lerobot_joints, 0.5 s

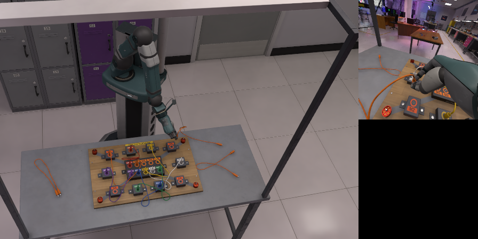R joints -66 26 140 -34 42, 221 443 154, -25 43 -87, 83 55 4, 0, tips 15 36 124, 16 58 126, 6 44 64. Torso joints 744. Base. Camera 1422 901 1846, -60 -23 -77, -46 88 10
{"j1.pos": -65.9, "j2.pos": 25.7, "j3.pos": 139.7, "j4.pos": -33.5, "j5.pos": 42.1, "grip.pos": 0, "thumb_x.pos": 14.9, "thumb_y.pos": 36.1, "thumb_z.pos": 124.2, "index_x.pos": 15.7, "index_y.pos": 58.5, "index_z.pos": 125.7, "middle_x.pos": 6.3, "middle_y.pos": 44.1, "middle_z.pos": 64.4, "t1.pos": 743.7, "forward.pos": 0.0, "left.pos": 0.0, "turn_left.pos": 0.0}

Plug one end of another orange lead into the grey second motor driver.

{"j1.pos": -64.2, "j2.pos": 32.4, "j3.pos": 140.0, "j4.pos": -40.9, "j5.pos": 48.4, "grip.pos": 0, "thumb_x.pos": 13.9, "thumb_y.pos": 41.1, "thumb_z.pos": 122.2, "index_x.pos": 16.3, "index_y.pos": 53.1, "index_z.pos": 124.2, "middle_x.pos": 6.2, "middle_y.pos": 44.1, "middle_z.pos": 64.6, "t1.pos": 743.7, "forward.pos": -0.1, "left.pos": 0.0, "turn_left.pos": 0.0}
